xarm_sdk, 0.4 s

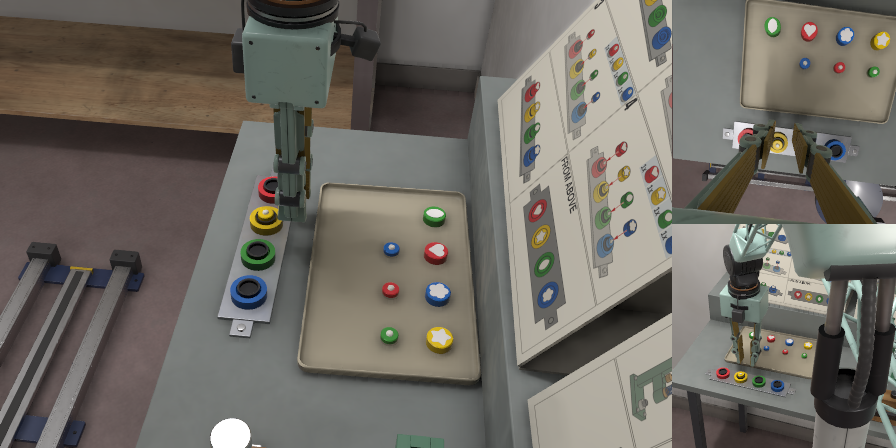R 661 582 70, 0 -1 -100, 0 -100 1, 32. Camera 756 -47 635, -5 72 -70, 99 10 3
arm.set_servo_cartesian([660.6, 582.3, 70.4, 179.7, 0.2, 0.2])
arm.set_gripper_position(152)

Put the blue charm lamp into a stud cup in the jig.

arm.set_servo_cartesian([738.9, 567.7, 69.1, 179.8, 0.1, 0.1])
